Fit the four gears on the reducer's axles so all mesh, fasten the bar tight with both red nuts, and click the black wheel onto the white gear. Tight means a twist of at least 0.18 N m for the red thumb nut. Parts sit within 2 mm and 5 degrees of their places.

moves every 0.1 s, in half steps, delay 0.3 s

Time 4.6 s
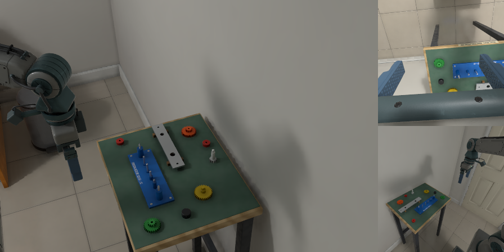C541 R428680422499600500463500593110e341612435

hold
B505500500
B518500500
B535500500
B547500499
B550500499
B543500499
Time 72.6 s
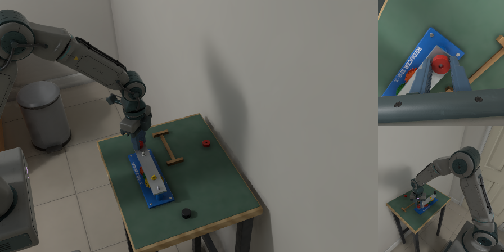C541 R453742499500600499561500579026e391626475

R499502498500618500500
R499502498500618500500
R499502498500618500500
R499502498500614500500
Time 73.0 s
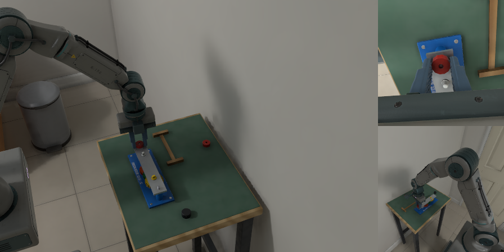C541 R453742499500600500598500518026e389627479

R497502500501602502500
R497502500501584502500
R500502500500556500500
R499502498500532500510
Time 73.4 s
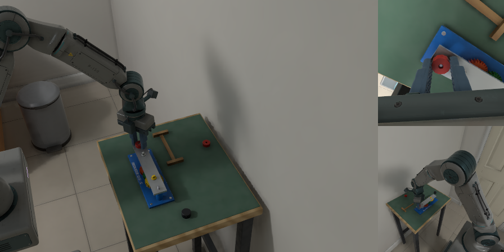C541 R453742499500600500575500434026e385628487

R499502498500514500500
R500502500500498500500
R501500502500454500500
R500500500500410500500
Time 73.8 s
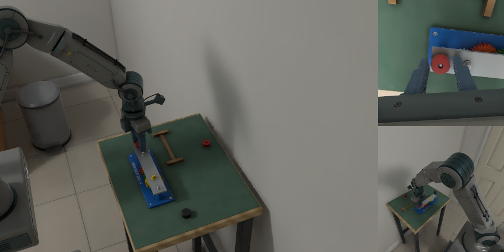C541 R453743499500600500554500416036e384629490

R500498500500388500500
R500498500500384500500
R500498500500384500500
R500500500500384500500
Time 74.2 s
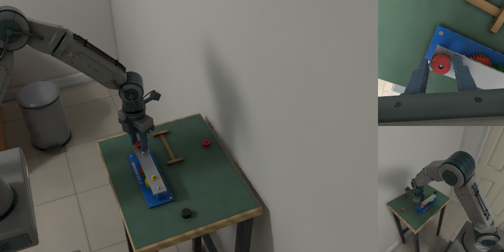C541 R453743499500600500589500454036e386628485

R500500500500382500500
R500500500499382498500
R500500500499384498500
R500500500500384500500
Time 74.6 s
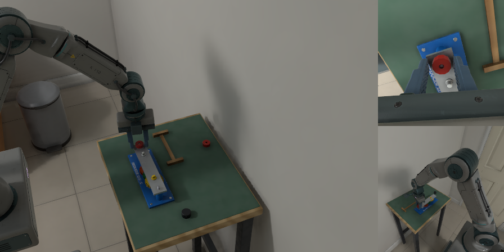C541 R453743499500600500597500525036e388627480

R500500500500384500500
R502500499500384500500
R500498500500384500500
R500498500500382500500
